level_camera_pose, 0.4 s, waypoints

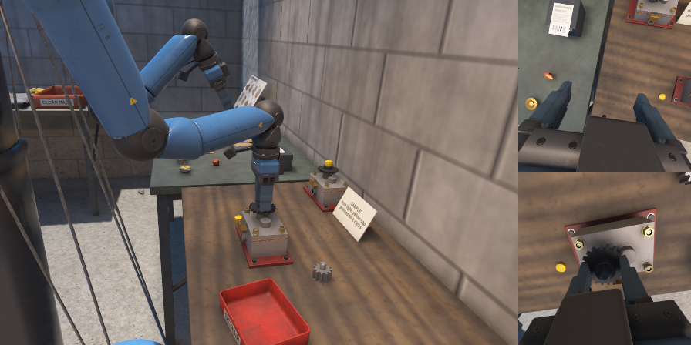R 28 398 828, 0 100 0, 22 0 -97, 44. L -97 199 1137, 38 89 25, 25 16 -95, 94. Base. Camera 517, 2 36 93, 100 -4 0
R507600457500600500522500403044 L476550534538589525525516405094 B500500500

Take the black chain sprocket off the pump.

R507599457500600499522499402000 B500499500
